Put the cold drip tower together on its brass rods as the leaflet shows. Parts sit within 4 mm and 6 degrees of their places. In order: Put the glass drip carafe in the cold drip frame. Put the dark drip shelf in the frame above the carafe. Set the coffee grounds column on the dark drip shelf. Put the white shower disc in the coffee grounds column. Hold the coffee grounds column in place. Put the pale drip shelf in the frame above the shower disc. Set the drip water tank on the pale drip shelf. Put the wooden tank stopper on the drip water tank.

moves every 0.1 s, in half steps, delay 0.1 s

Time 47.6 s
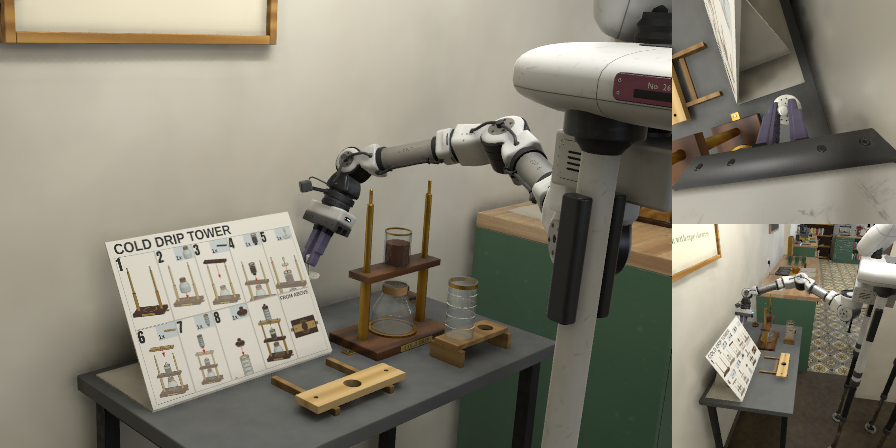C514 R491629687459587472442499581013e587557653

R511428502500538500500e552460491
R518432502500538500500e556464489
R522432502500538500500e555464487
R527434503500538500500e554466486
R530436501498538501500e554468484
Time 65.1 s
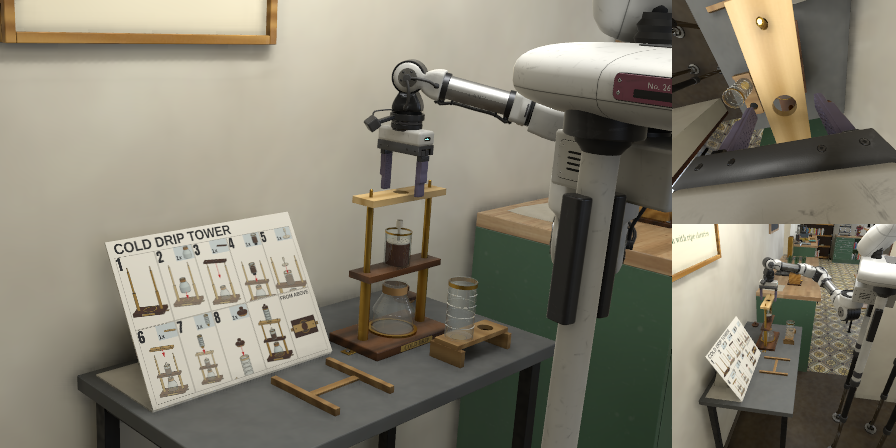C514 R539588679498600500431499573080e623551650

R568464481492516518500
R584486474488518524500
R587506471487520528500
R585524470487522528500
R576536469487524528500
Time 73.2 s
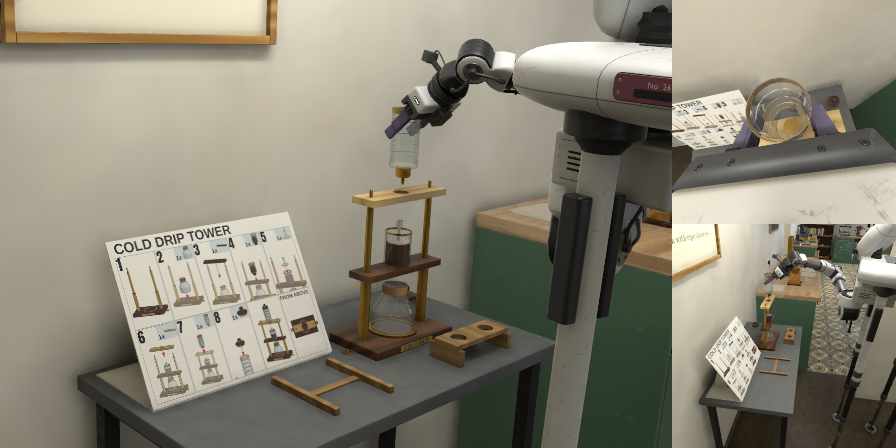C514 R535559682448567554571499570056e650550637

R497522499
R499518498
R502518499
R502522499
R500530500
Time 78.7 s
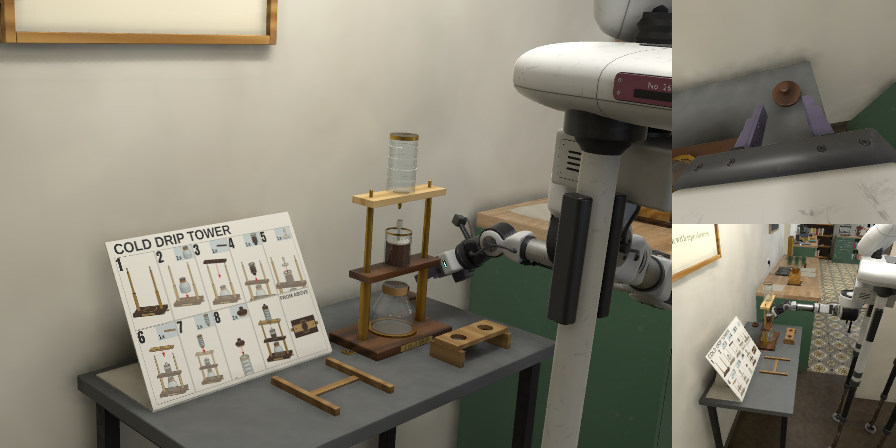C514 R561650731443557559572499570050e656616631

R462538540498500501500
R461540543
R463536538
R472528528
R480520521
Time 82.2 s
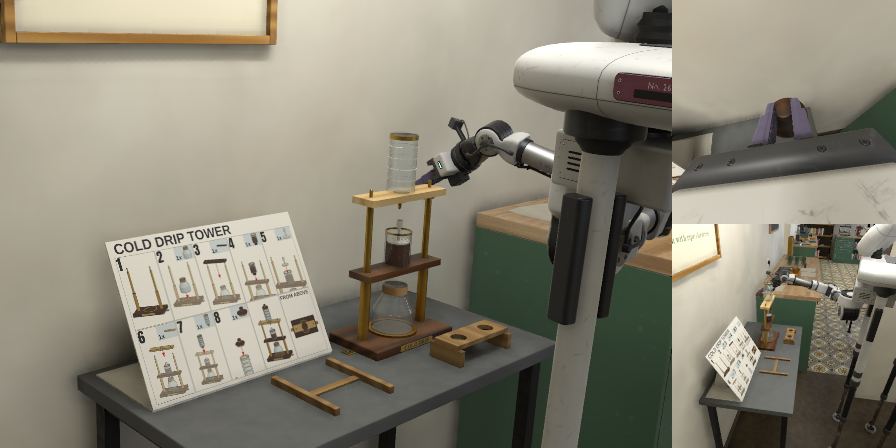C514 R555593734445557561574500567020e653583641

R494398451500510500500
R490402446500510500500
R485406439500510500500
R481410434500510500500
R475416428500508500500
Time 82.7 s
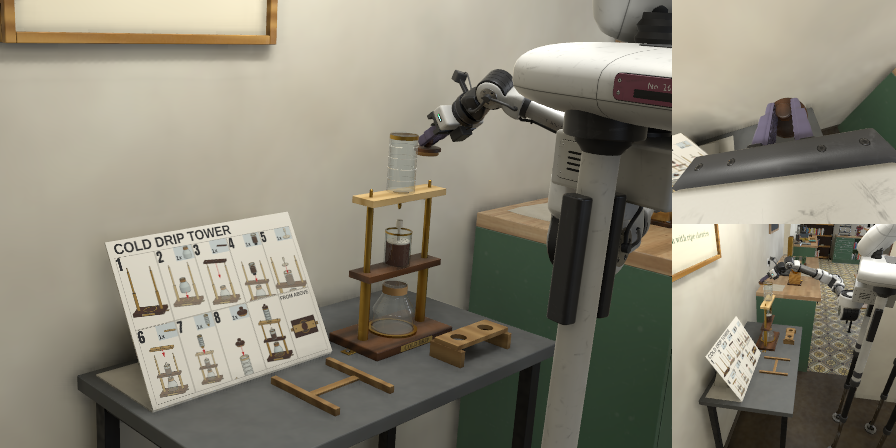C514 R553566720451557566580500560020e654566639

R471424423
R466432417
R462440412500500500500
R459454409
R457470409
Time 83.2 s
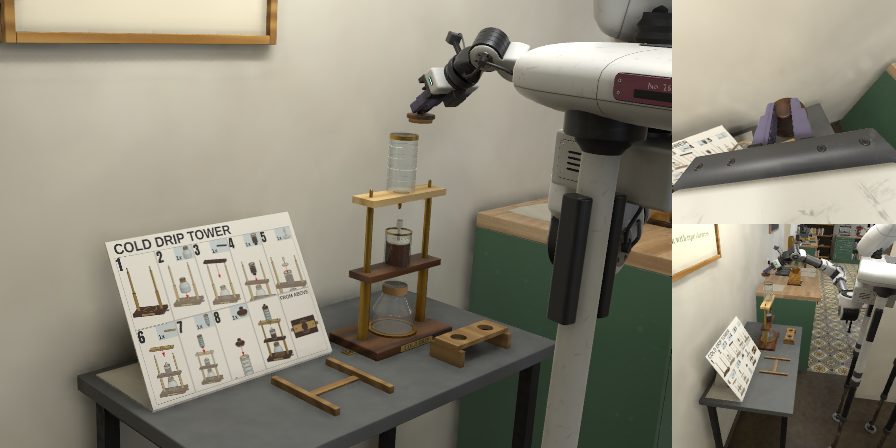C514 R545547699453557568582500557020e652550636

R462492423e479492512
R471510441e481516522
R483524466
R492526486
R499518496
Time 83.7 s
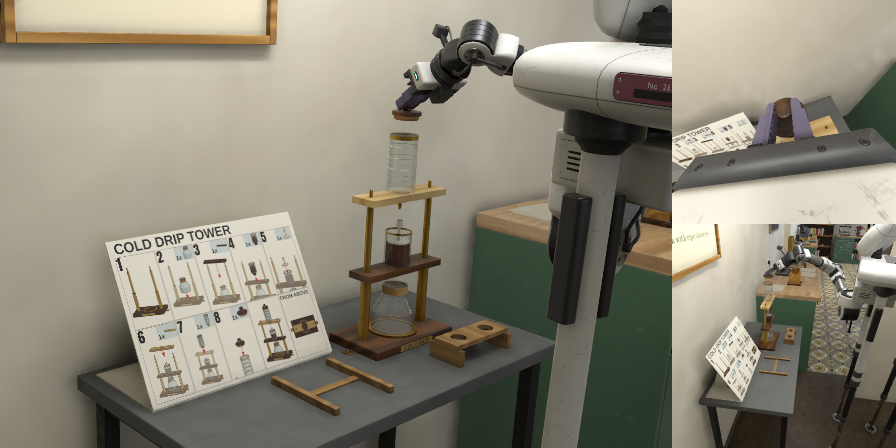C514 R537546681453557568582500557020e648548637

hold
hold
hold
hold
R500510500
R497520499
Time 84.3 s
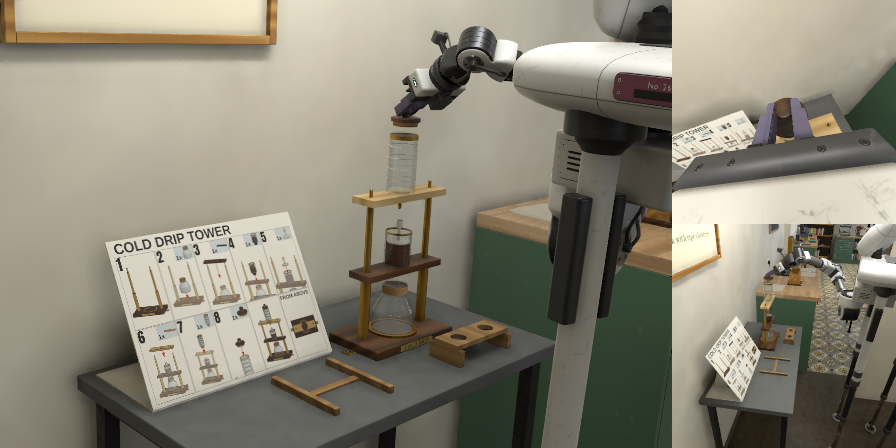C514 R537548681453557568582500557020e648548637

R497524499
R500520500
R500518500
R500516500
hold
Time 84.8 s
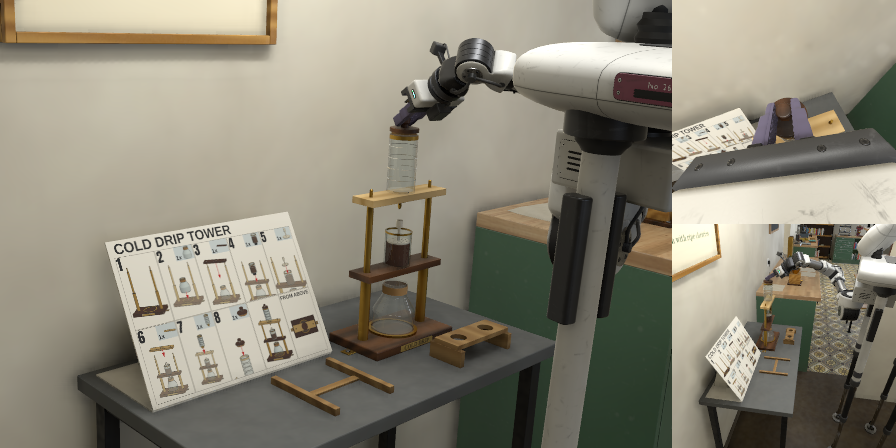C514 R536554681453557568582500557020e649551638

hold
hold
R500500500501500502530
hold
R500500500500500500500
hold
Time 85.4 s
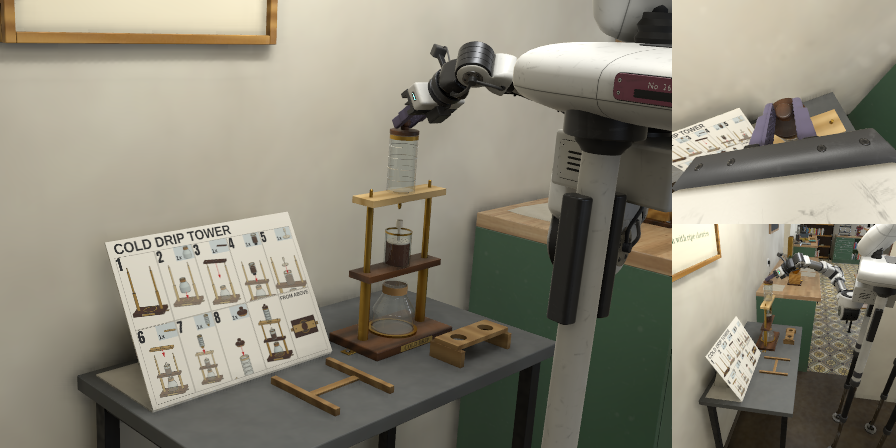C514 R537554681453556568582500557032e649551638

hold
hold
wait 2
R506494493
R511484485
R519470471
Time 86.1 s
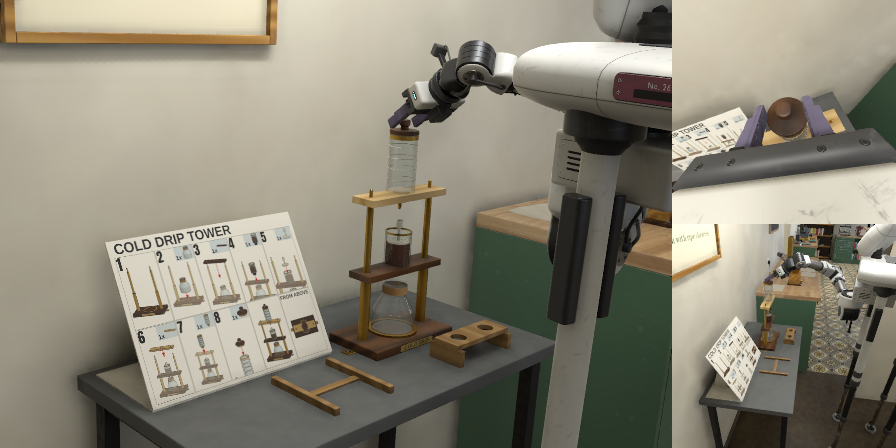C514 R537554680453557568582500557050e649551638

R525460460
R533450451
R538444449
R535448450
R528454457
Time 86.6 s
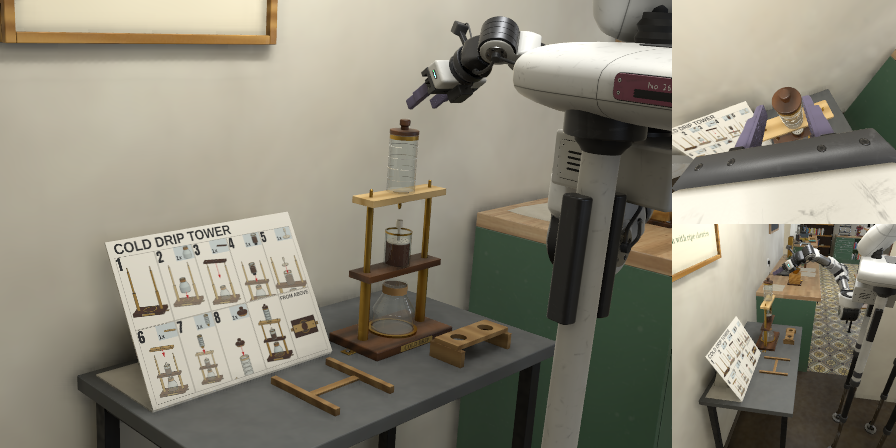C514 R545542669453556568582500557050e654547632

R522466468
R516478479
R506490489
hold
hold
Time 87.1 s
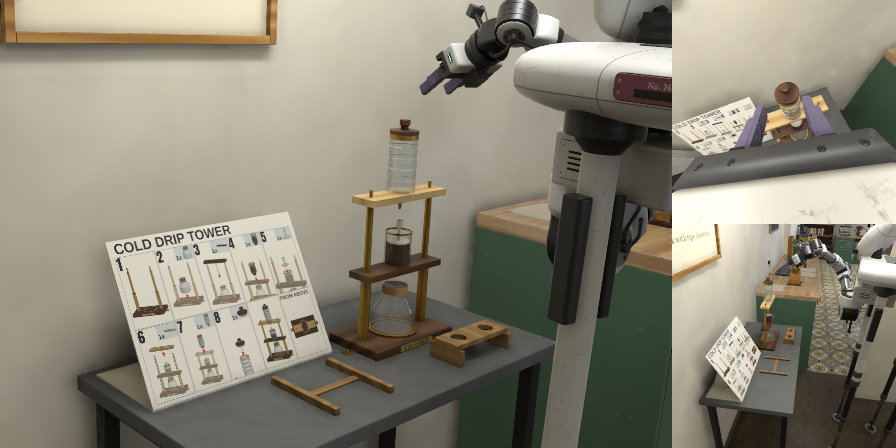C514 R549535662453557568582500557050e657544628

hold
hold
hold
hold
hold
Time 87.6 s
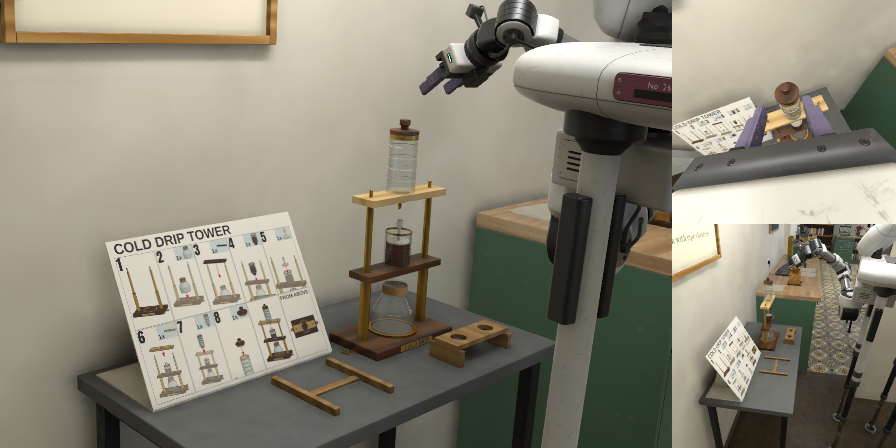C514 R549535662453557568582500557050e657544628

hold
hold
hold
hold
hold
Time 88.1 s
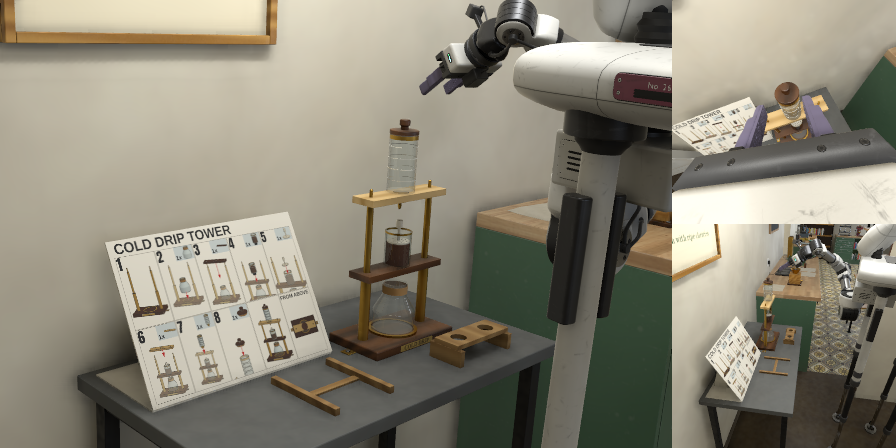C514 R549535662453557568582500557050e657544628

done
